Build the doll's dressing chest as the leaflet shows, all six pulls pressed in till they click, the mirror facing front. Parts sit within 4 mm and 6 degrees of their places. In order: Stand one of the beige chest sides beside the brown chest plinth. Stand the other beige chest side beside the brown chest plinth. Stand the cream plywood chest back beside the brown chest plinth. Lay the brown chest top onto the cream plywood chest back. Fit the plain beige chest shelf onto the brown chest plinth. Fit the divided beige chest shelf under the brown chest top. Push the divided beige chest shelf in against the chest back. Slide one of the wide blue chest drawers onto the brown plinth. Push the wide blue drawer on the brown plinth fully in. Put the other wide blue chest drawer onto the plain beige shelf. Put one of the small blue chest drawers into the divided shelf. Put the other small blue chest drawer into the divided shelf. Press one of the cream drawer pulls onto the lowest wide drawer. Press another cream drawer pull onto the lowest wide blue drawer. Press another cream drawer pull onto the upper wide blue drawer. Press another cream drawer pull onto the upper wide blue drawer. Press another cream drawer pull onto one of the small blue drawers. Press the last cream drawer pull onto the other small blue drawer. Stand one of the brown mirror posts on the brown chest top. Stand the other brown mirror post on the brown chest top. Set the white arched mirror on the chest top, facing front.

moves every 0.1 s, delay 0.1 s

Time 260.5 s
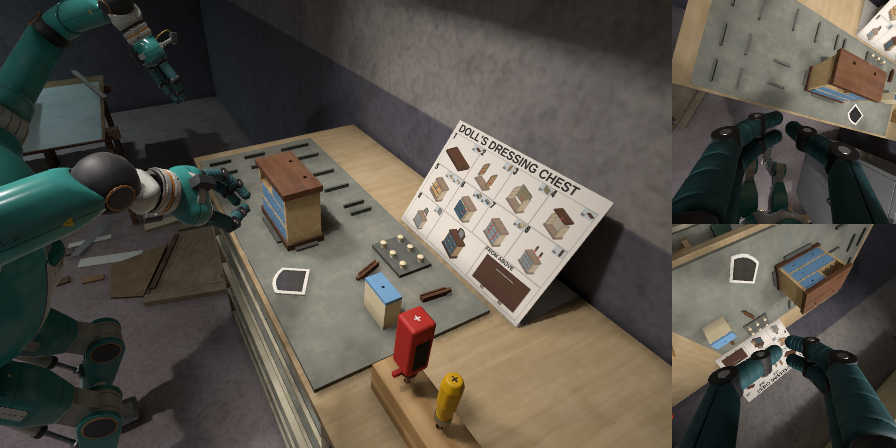C537 R464596393545557568464442573003t500489645i512509646m488509646e384568301 L407595512542591497559470425002t500510645i512491646m488491646e319564546

B506466501
B507464501
B507463500
B507462500
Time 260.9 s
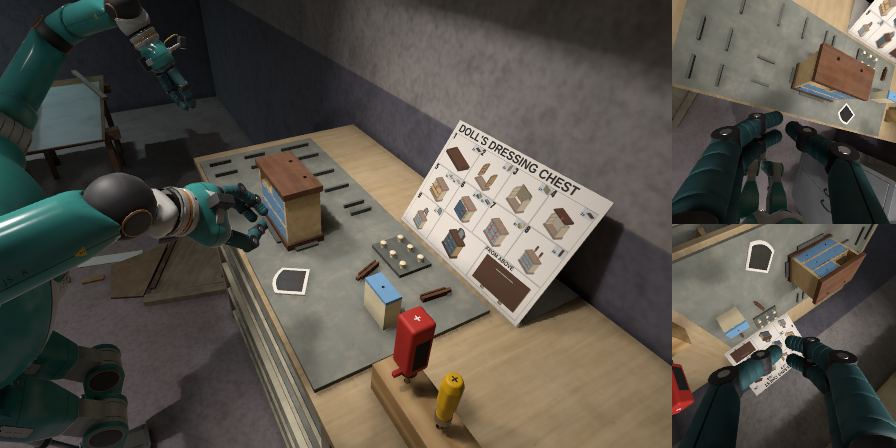C537 R473596380545557569464442573003t500489645i512509646m488509646e394568288 L416595499542591497559470425002t500510645i512491646m488491646e328564533

B507462500
B507462500
B507462500
B507463501
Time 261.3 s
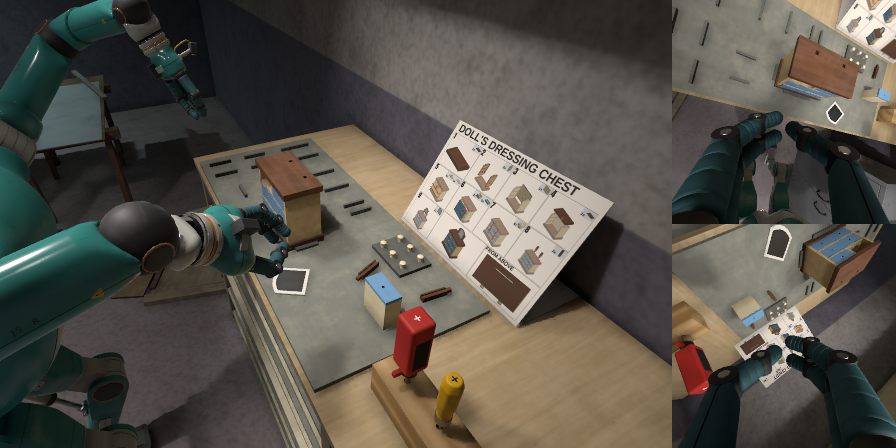C537 R483596367545557569464442573003t500489645i512509646m488509646e404568275 L426595486542591497560470425002t500510645i512491646m488491646e338564520

B506465501
B506467500
B505470500
B505473500
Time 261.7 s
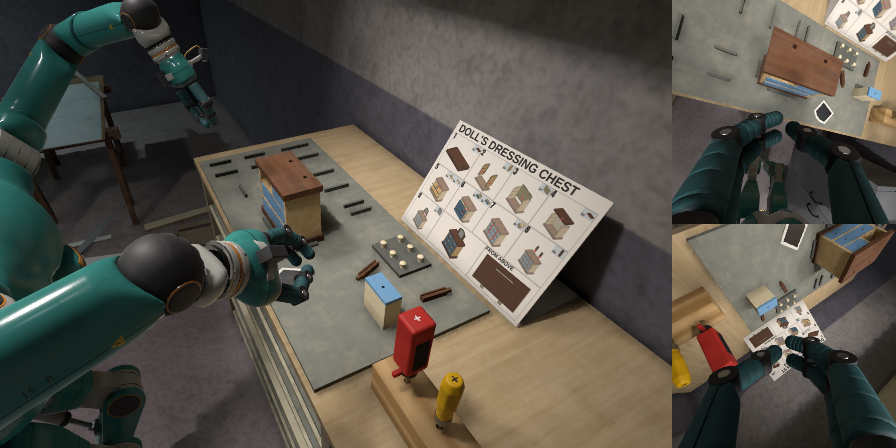C537 R492596355545557569464441572003t500489645i512509646m488509646e412568263 L435595474542591498560470425002t500510645i512491646m488491646e346564508

B504476500
B504480500
B503484500
B502488500
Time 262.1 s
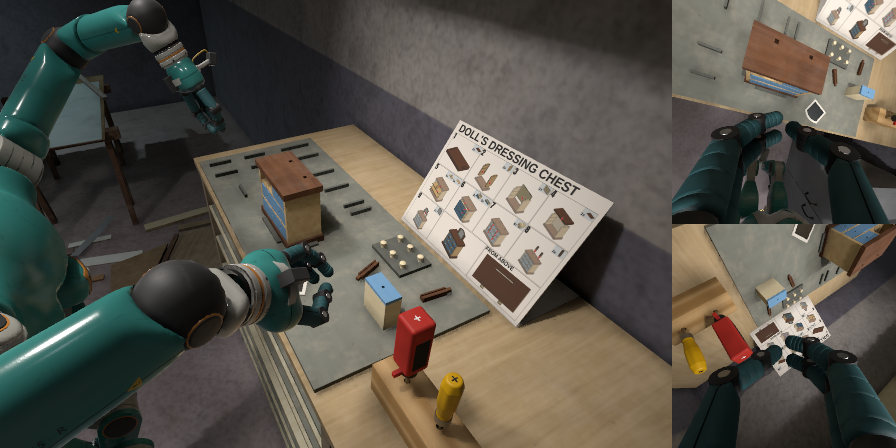C537 R498596348545557569464441572003t500489645i512509646m488509646e418568256 L440595467542591498560470425002t500510645i512491646m488491646e352564501

B501492500
hold
hold
hold
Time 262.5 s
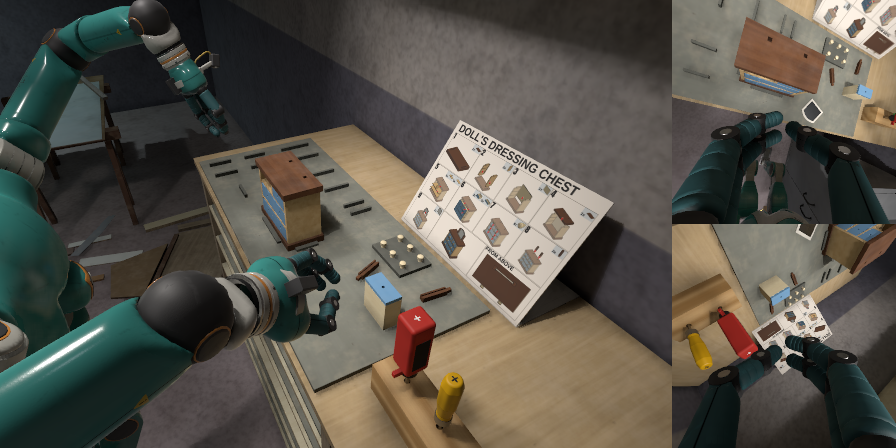C537 R499596346545557569464441572003t500489645i512509646m488509646e419568254 L441595465542591498560470425002t500510645i512491646m488491646e353564499

R503496507497497499500t500493500i500507500m500507500
R508493514494492497500t500496500i500504500m500504500
R513490523491487495500t500488500i500512500m500512500
R517486530489484494500t500483500i500518500m500517500
